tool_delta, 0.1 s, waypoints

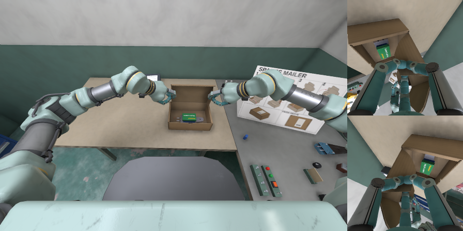R 199 429 446, -49 74 47, -56 15 -81, 1, tips 0 -9 143, 5 0 142, -10 7 147. L -16 428 453, 53 74 43, -49 -15 86, 2, tips 0 8 142, 5 0 142, -10 -8 146. Base. Head 0 52. Camera 602, 0 79 61, 100 0 0

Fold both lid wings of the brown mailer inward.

R525528513503479492515t500517490i478491482m528482476 L527474511496480507514t500483489i479508485m527517477 B500500500 E503500
